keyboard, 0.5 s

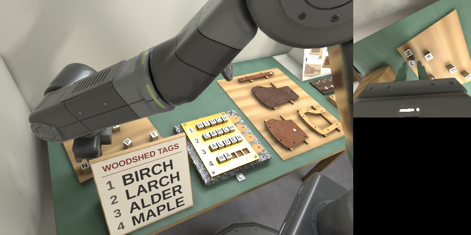R -146 504 305, 0 100 0, -12 0 99, 26. Base. Camera 554, 8 74 67, 99 -10 0

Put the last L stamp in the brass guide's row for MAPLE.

> f16
